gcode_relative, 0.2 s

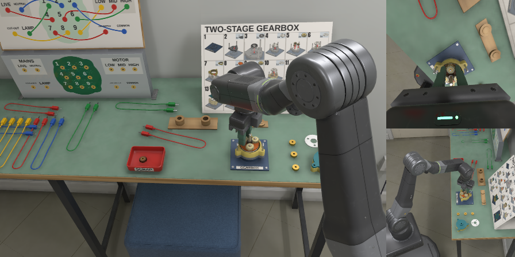R 574 50 70, 0 0 -100, 63 -78 0, 23. Base. Camera -88 352 861, 68 -15 -71, -29 -95 -8

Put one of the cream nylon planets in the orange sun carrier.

G91 G1 X0.0 Y0.0 Z0.0 A0.0 B0.0 C0.0 S33.1
